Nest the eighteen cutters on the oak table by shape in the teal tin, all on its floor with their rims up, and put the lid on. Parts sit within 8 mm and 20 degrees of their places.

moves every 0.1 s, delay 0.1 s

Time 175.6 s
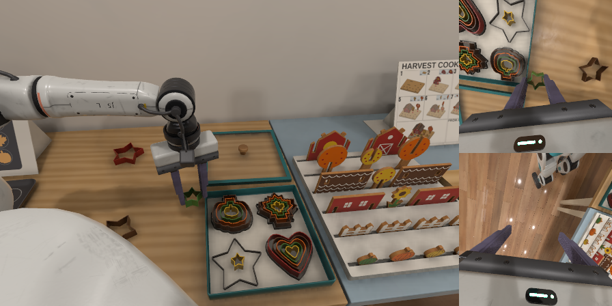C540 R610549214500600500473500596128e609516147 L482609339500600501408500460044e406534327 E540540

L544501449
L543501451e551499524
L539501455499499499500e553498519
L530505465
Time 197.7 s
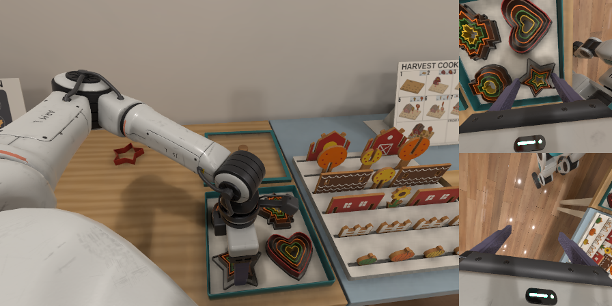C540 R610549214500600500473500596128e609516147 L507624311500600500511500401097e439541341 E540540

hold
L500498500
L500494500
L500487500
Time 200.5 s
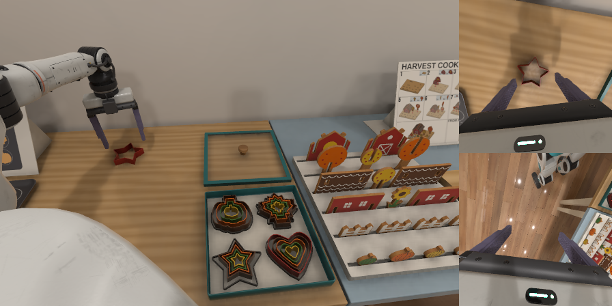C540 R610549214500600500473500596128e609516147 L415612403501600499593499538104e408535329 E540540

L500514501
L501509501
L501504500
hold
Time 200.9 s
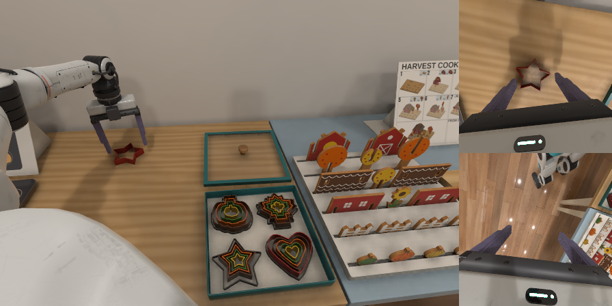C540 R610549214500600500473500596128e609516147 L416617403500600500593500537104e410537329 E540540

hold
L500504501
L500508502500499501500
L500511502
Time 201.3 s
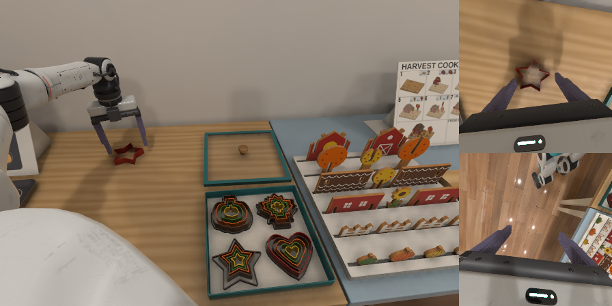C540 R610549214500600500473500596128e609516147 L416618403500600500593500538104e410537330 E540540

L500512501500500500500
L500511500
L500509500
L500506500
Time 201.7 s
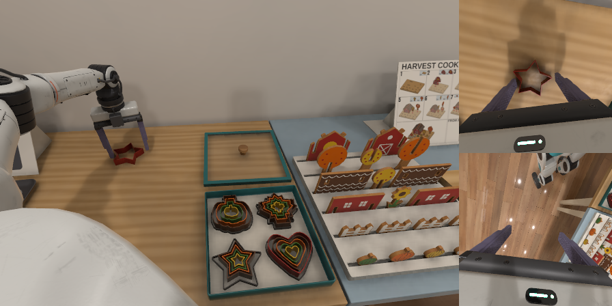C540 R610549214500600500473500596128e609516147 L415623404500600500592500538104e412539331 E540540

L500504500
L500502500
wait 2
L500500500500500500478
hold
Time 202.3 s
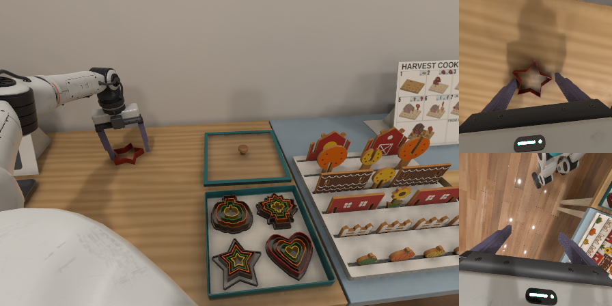C540 R610549214500600500473500596128e609516147 L416625404500600500593500538104e412539331 E540540

hold
hold
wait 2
L500499500500500500492
L500495500
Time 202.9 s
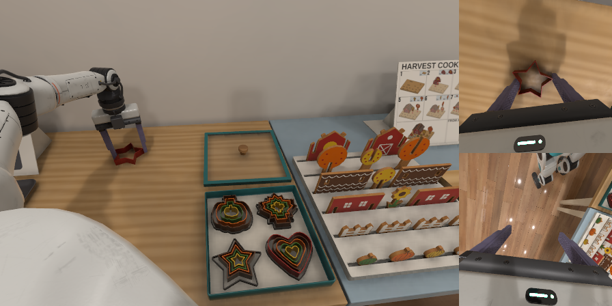C540 R610549214500600500473500596128e609516147 L416625404500600500593500538089e412539331 E540540

L500488500
L501477499
L504468496
L514470485
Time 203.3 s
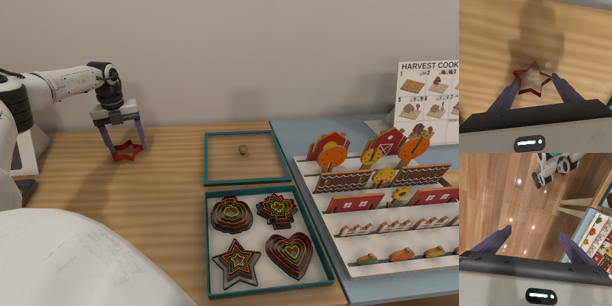C540 R610549214500600500473500596128e609516147 L416619404500600500593500538089e410537330 E540540

L526478474
L537488463
L545496455499499499500
L548500451499499499500
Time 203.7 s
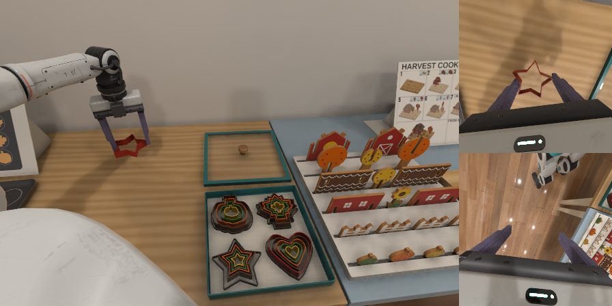C540 R610549214500600500473500596128e609516147 L426609393499600501593500538089e401535322 E540540

L549501450
L550501450
L550502449
L550502449
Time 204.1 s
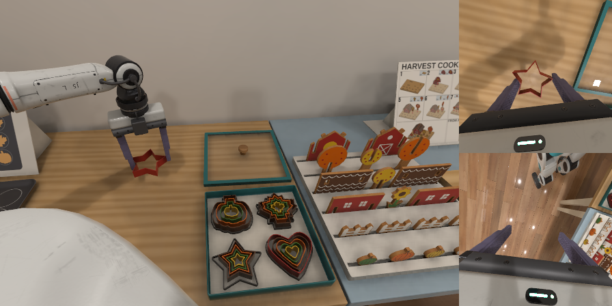C540 R610549214500600500473500596128e609516147 L448609372499600502592500539089e396534317 E540540

L549501450499499499500
L549501450
Re500500501 L550501450e523499521
L550501450
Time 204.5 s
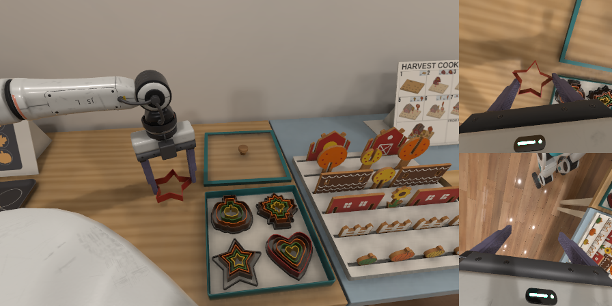C540 R610549214500600500473500596128e609516147 L469609350500600502592500540089e399535321 E540540

L550500450
L549501449
L549501450498499499500
L547501453e558501524
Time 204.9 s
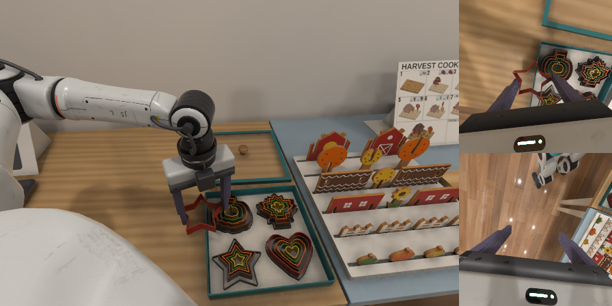C540 R610549214500600500473500596128e609516147 L490609328500600502592500540089e416535333 E540540

L541502459e556500518
L528509471
L515515484
L506515494
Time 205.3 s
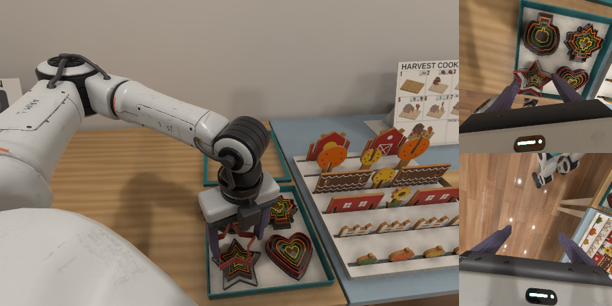C540 R610549214500600500473500596128e609516147 L507611311500600501591500540089e439536342 E540540

L501511499
L500506500500500500500
hold
hold
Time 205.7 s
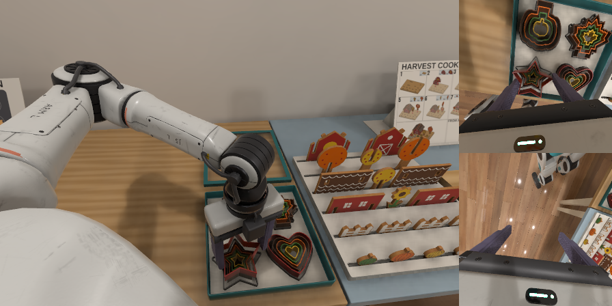C540 R610549214500600500473500596128e609516147 L509616309500600500591500541089e441538342 E540540

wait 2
L501501500
L501503501
L501506501
L500508500
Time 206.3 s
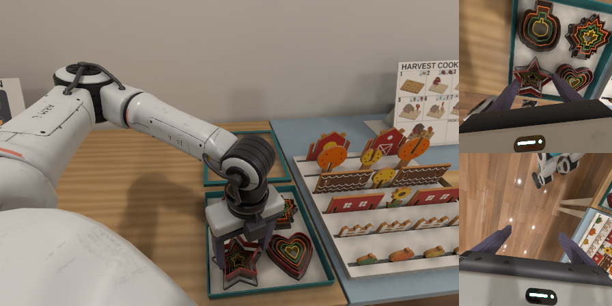C540 R610549214500600500473500596128e609516147 L509617310500600500591500541089e442539342 E540540

L500510499
L500511500
L500510500
L500509500
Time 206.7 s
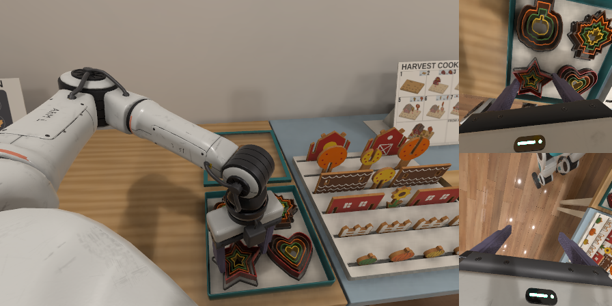C540 R610549214500600500473500596128e609516147 L509621310500600500591500541089e442541342 E540540

L500507500
L500505500
hold
hold
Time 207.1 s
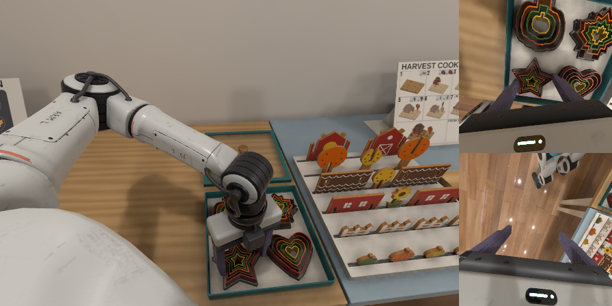C540 R610549214500600500473500596128e609516147 L509624310500600500591500541089e443542342 E540540

L500501500500500500511
hold
hold
hold
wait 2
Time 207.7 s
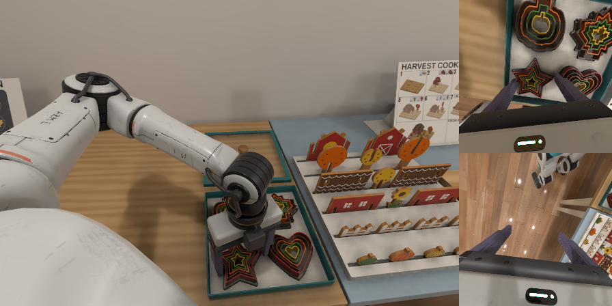C540 R610549214500600500473500596128e609516147 L509624310500600500591500541100e443542342 E540540

L500499500
L500495500
L500489500
L500479501
L500472505501502500500e496484501
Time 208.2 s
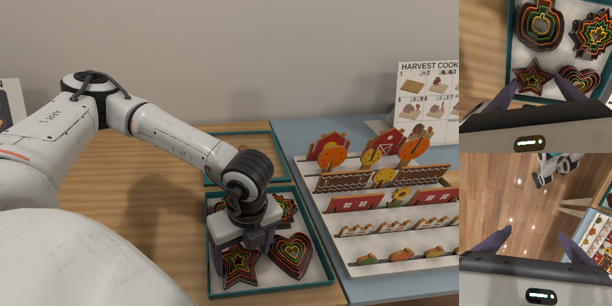C540 R610549214500600500473500596128e609516147 L509622310500600500591500540100e442541342 E540540

L501475516501506499500e492485499
Re499499499 L502483529501510499500e486489498
L502492545502516498500
L504497558504521498500
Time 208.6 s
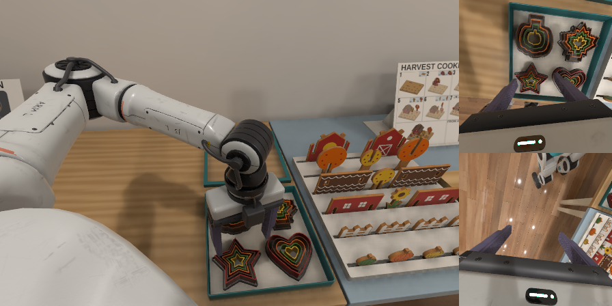C540 R610550214500600500473500596128e609516147 L510612317501600501595498533100e439536341 E540540

L504499564505522498500
L504500565506522498500
L504501565506522498500
L504501565506523498500e499498500
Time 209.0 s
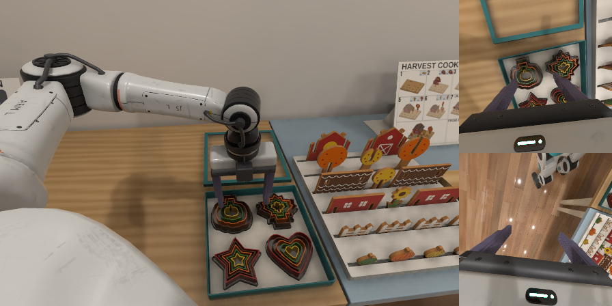C540 R610549214500600500473500596128e609515147 L511610344506600506600494500100e433535340 E540540

L504500565507523498500e504498501
L505500566507523499500e509501502
L505500566507522500500e514501503
L505500564508522500500
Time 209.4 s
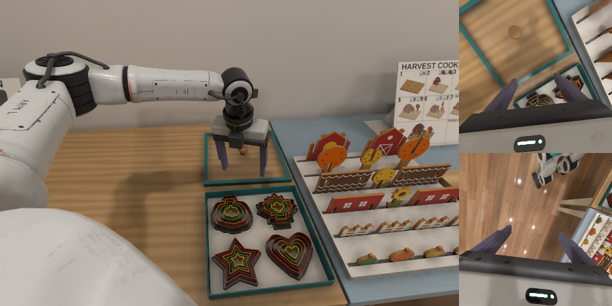C540 R610549214500600500473500596128e609515147 L513611372511599511594493465100e435535341 E540540

L504500560508520500500
L504501552507517500500
L503501534505512500500
L502501518503507500500
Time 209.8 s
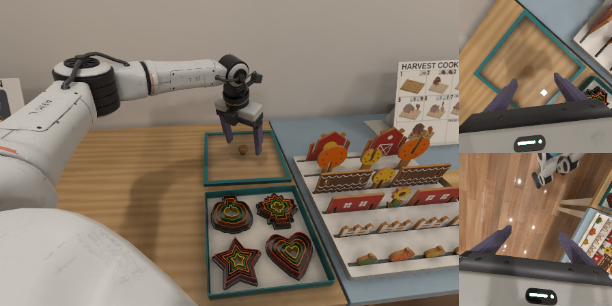C540 R610549214500600500473500596128e609515147 L514610398515597516579498439100e445536342 E540540

L501502507
L501505502
L501506501
L500506500
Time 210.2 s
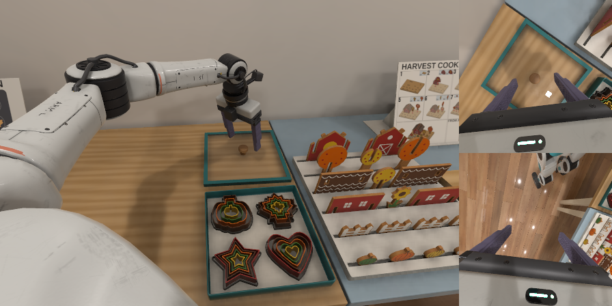C540 R610549214500600500473500596128e609515147 L515611403516597518575499434100e447537343 E540540

hold
L500501500
hold
hold
hold
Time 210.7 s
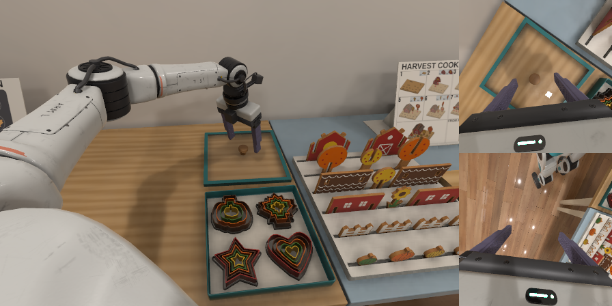C540 R610549214500600500473500596128e609515147 L515613403516597518575500434100e447538342 E540540

L500502502501500500460
L500504504501499500460
L500507503500499500460
L500509501
L501511500501500500460
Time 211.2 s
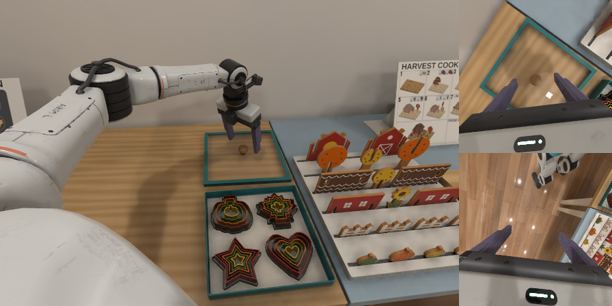C540 R610549214500600500473500596128e609515147 L515615404516597519576500435096e448539342 E540540

L500512500501500500471
L500511500
L500509500
L500507500
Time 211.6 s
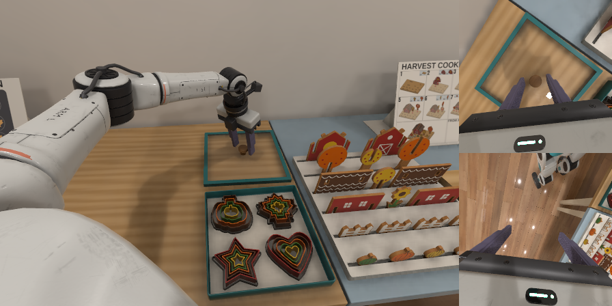C540 R610549214500600500473500596128e609515147 L515620404516597519576500435047e449541342 E540540

L500504500
L500502500
hold
hold
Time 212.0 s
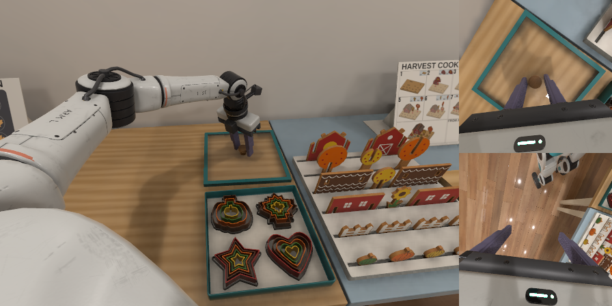C540 R610549214500600500473500596128e609515147 L515622404516597519576500435045e449542342 E540540

hold
L500499500500500500479
hold
hold
hold
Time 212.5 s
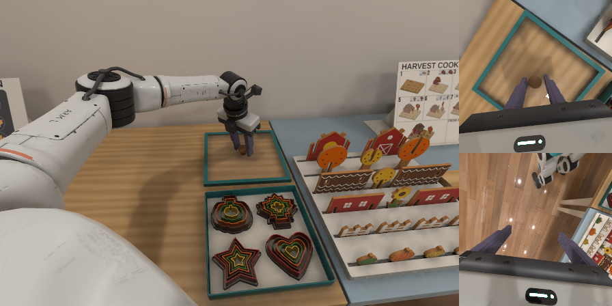C540 R610549214500600500473500596128e609515147 L515622404516597519576500435045e449542342 E540540

hold
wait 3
L500498500
L500493500
L500483500
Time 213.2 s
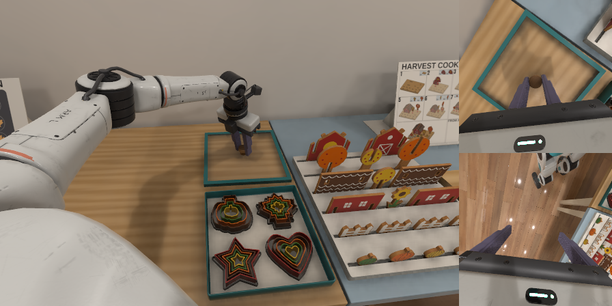C540 R610549214500600500473500596128e609515147 L515622404516597519576500435033e449542342 E540540

L501471500
L501466495
L501471487
L502481473
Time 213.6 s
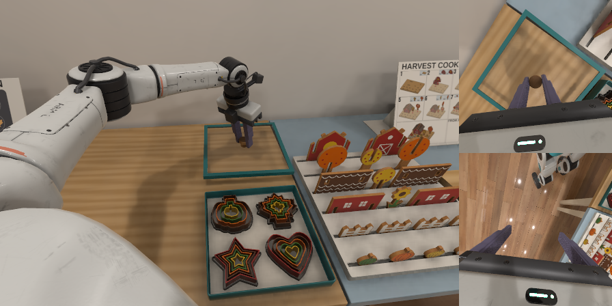C540 R610549214500600500473500596128e609515147 L515611403516597519576500435033e447537342 E540540

L504491454499499500500
L505498441
L506500435e481496497
L506500434e486495496
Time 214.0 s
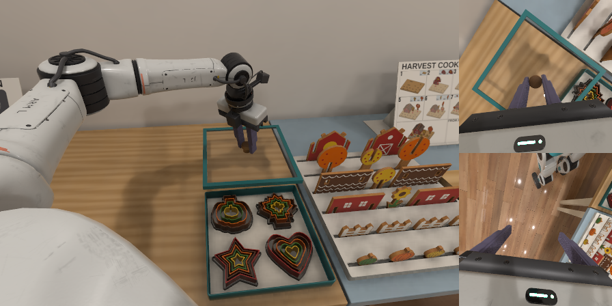C540 R610549214500600500473500596128e609515147 L517606385516597520576501436033e438535341 E540540

L506500433498499500500e492496498
L506500432
L506500433
L506500436499500500500
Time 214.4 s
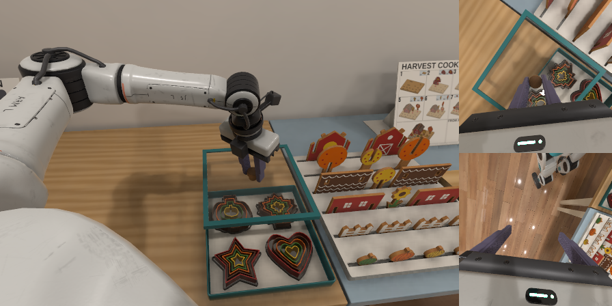C540 R610549214500600500473500596128e609515147 L519606356516597520577500437033e434533340 E540540

L506500441
L504504454
L503510472
L502513487
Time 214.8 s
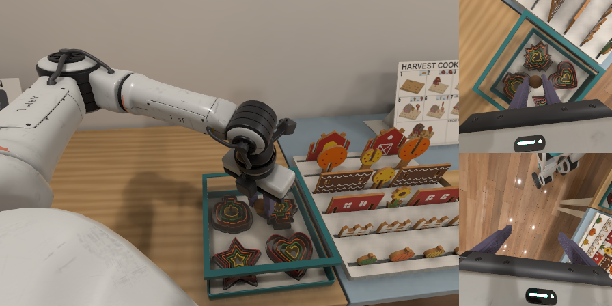C540 R610549214500600500473500596128e609515147 L521607331516597520577500437033e439534342 E540540

L500511496499500500500
L500507499
hold
hold
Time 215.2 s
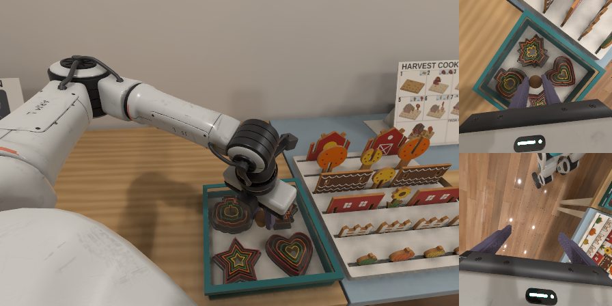C540 R610549214500600500473500596128e609515147 L522612328516597519577499437033e441536342 E540540

hold
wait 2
L499501500501500500500e502496500
L499503500
L499505500
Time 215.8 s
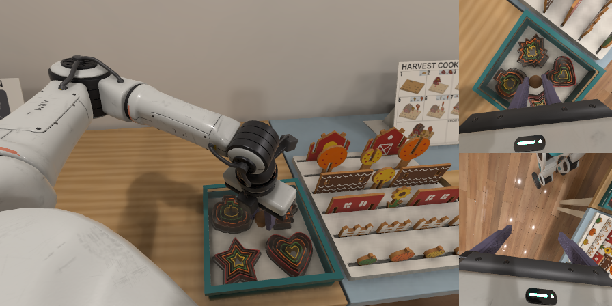C540 R610549214500600500473500596128e609515147 L522612328516597519577500437033e442536342 E540540

L499507500
L500507500
L500506500
L500505500
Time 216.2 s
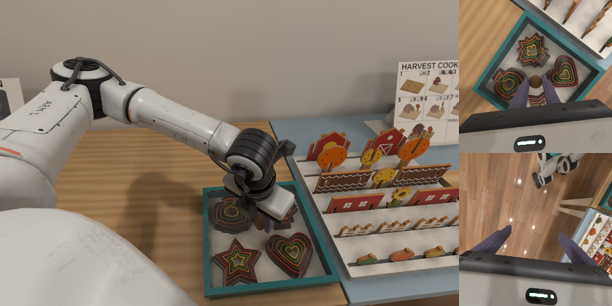C540 R610549214500600500473500596128e609515147 L521615328516597520577500437033e442537342 E540540

L500504500501500500500
L500503500
hold
hold
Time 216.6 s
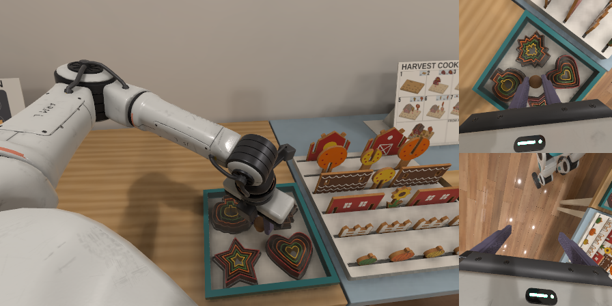C540 R610549214500600500473500596128e609515147 L522617328516597520578501437033e442538342 E540540

L500499500
hold
hold
hold
L500500500500500500517
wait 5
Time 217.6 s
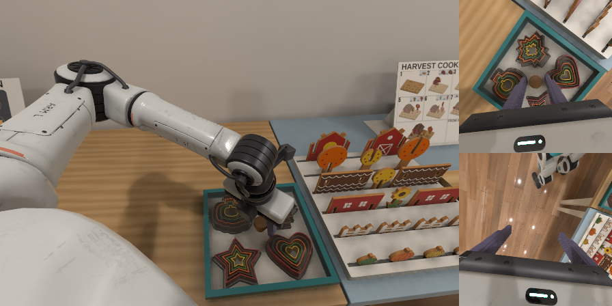C540 R610549214500600500473500596128e609515147 L522617328516597520578501437050e442538342 E540540

L500499500
L500496500
L499489499
L499477499
L496467496
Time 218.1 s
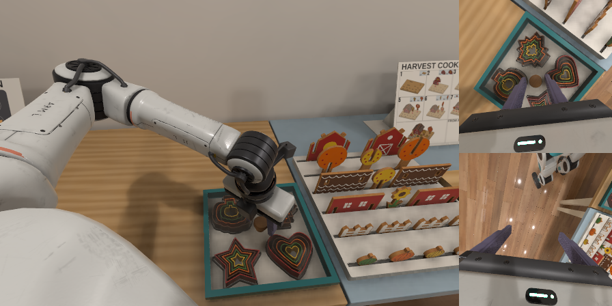C540 R610549214500600500473500596128e609515147 L521614328516597520578501437050e442537342 E540540

L487462488
L478462479
L472465473e484481495
L472472474
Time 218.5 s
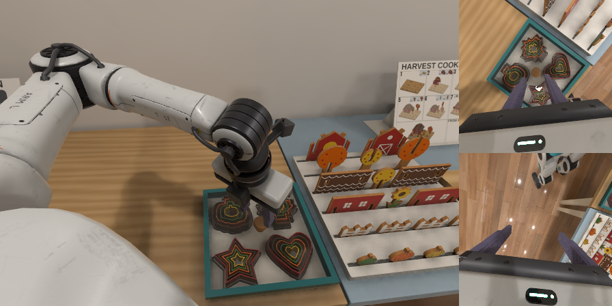C540 R610549214500600500473500596128e609515147 L516599323516597521577500437050e437531341 E540540

L480483482
L489492490
hold
hold
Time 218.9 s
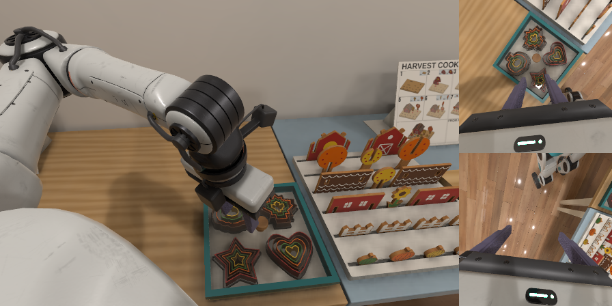C540 R610549214500600500473500596128e609515147 L507589314516596521577500437050e432526339 E540540

hold
hold
hold
hold
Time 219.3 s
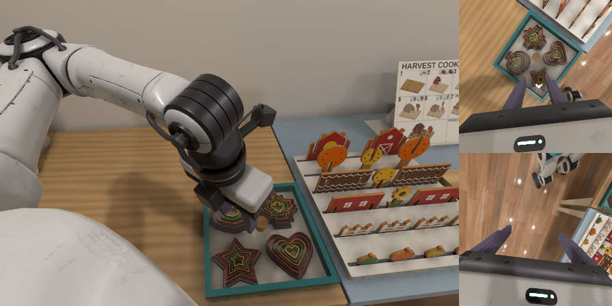C540 R610549214500600500473500596128e609515147 L507589314516597520578501437050e432525339 E540540

hold
hold
hold
hold
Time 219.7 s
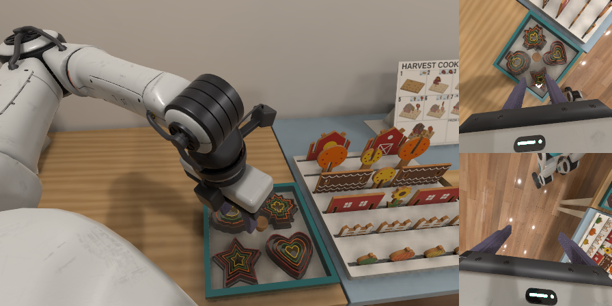C540 R610549214500600500473500596128e609515147 L507590314516597520578501437050e432525339 E540540

hold
hold
hold
hold
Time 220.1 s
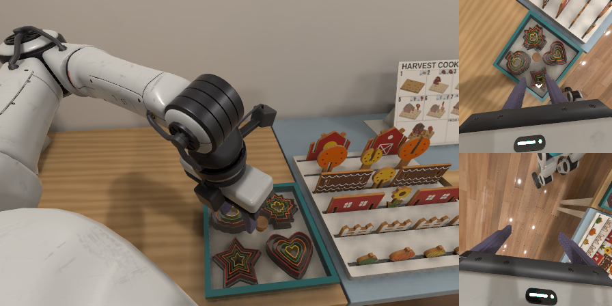C540 R610549214500600500473500596128e609515147 L507590314516597520578501437050e432525339 E540540

done
